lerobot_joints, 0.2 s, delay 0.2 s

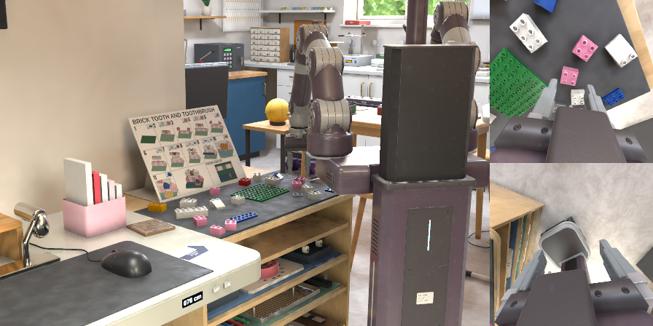R joints 10 -2 34 122 0 25 9, 313 -233 856, -1 0 -100, -33 -95 0, 94. L joints -1 26 29 99 0 27 -7, 432 183 791, 0 0 -100, -13 -99 0, 48. Torso joints 613. Base. Camera -1666 717 1319, 96 -16 -23, -16 -99 0
{"right_j1.pos": 9.9, "right_j2.pos": -1.6, "right_j3.pos": 33.9, "right_j4.pos": 122.4, "right_j5.pos": 0.0, "right_j6.pos": 25.4, "right_j7.pos": 9.1, "right_grip.pos": 100, "left_j1.pos": -0.8, "left_j2.pos": 25.9, "left_j3.pos": 28.9, "left_j4.pos": 98.7, "left_j5.pos": 0.1, "left_j6.pos": 26.6, "left_j7.pos": -6.9, "left_grip.pos": 52, "t1.pos": 612.7, "forward.pos": 0.0, "left.pos": 0.0, "turn_left.pos": 0.0}

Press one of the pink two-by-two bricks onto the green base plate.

{"right_j1.pos": 9.9, "right_j2.pos": -1.5, "right_j3.pos": 33.9, "right_j4.pos": 122.4, "right_j5.pos": -0.1, "right_j6.pos": 25.4, "right_j7.pos": 9.2, "right_grip.pos": 100, "left_j1.pos": -0.2, "left_j2.pos": 27.2, "left_j3.pos": 29.6, "left_j4.pos": 98.0, "left_j5.pos": 0.1, "left_j6.pos": 24.8, "left_j7.pos": -8.3, "left_grip.pos": 52, "t1.pos": 612.7, "forward.pos": 0.0, "left.pos": 0.0, "turn_left.pos": 0.0}
